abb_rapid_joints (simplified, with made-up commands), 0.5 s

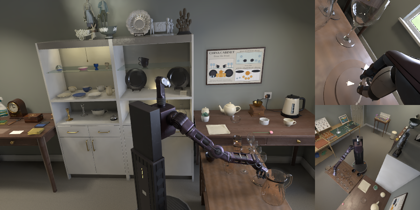R joints 24 42 13 39 48 -44 -28, 470 -565 722, 0 0 -100, 94 -34 0, 12, tips 13 23 105, 18 46 107, 3 49 105, -10 44 102, -23 48 92. Torso joints 661. Base. Camera -885 -1112 1790, 59 73 -35, 76 -65 -6
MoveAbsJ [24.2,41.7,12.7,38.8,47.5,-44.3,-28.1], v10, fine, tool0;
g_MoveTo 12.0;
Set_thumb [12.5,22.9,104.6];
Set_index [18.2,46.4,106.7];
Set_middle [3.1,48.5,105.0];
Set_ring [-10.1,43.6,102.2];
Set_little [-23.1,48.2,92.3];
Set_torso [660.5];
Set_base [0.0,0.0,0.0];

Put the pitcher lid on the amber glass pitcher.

MoveAbsJ [20.9,43.1,13.4,46.8,46.0,-48.7,-22.4], v80, fine, tool0;
g_MoveTo 0.0;
Set_thumb [13.6,29.6,104.0];
Set_index [17.0,45.1,104.9];
Set_middle [3.0,46.9,104.2];
Set_ring [-10.1,41.7,102.1];
Set_little [-23.0,44.1,92.2];
Set_base [-0.1,-0.1,0.0];
